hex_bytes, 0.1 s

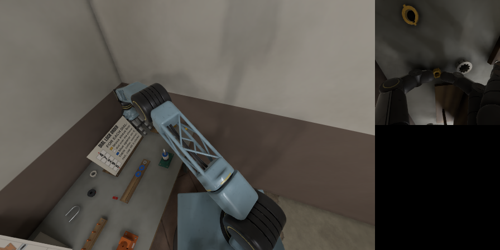R -392 809 650, 4 98 -21, 92 -12 -37, 12, tips 0 -20 158, 30 123 158, 0 16 160, -30 122 159. Base. Camera 819, 0 76 65, 100 0 0

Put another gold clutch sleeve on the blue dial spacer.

7F580D7B6800800800FFF8008008008007ED8118008008008007E9812800800800
